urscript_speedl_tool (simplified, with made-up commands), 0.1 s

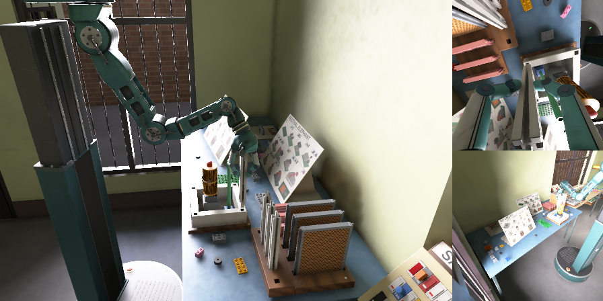R 59 565 964, 0 100 -1, -81 0 59, 22, tips 0 -21 151, 16 9 151, -16 9 151. Base. Camera 1565, 0 44 90, 100 1 0

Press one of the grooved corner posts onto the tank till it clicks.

speedl(in_tool([0.000, 0.000, 0.000, 0.00, 0.00, 0.00]), a=5)
rq_move(243)
set_thumb([0.000, 0.000, 0.000])
set_index([0.000, 0.000, 0.000])
set_middle([0.000, 0.000, 0.000])
set_base([0.000, 0.000, 0.00])
